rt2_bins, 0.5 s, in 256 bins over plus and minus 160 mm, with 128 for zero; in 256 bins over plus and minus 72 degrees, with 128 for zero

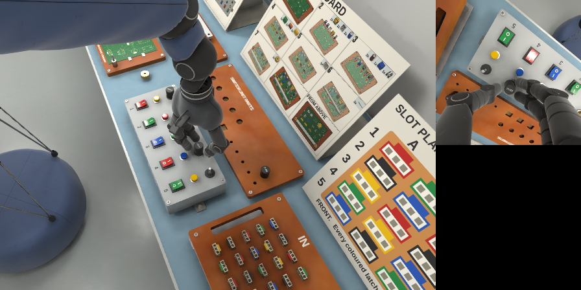R 607 -632 80, 0 0 -100, -41 91 0, 25, tips 0 -24 177, 15 23 178, -15 23 178. Base. Camera 393 -1055 779, 30 48 -83, 85 -52 1

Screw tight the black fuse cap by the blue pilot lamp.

0 130 130 128 128 127 225 213 128 128 128 128 128 128 128 128 128 128 128 128
